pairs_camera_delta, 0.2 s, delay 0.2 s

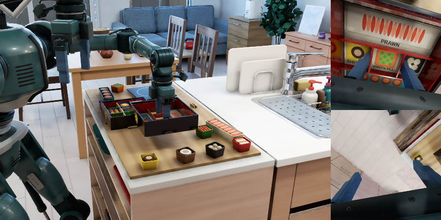R -210 -92 862, 0 93 37, 18 -36 92, 110. L -9 25 1277, 0 93 37, 34 34 -88, 62. Base. Camera 590, 0 -93 -37

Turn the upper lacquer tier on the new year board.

R: position x=+0 y=+0 z=+0 | L: position x=+0 y=+13 z=+5 grip=-15 | base forward=+0 left=+0 turn_left=+0.0
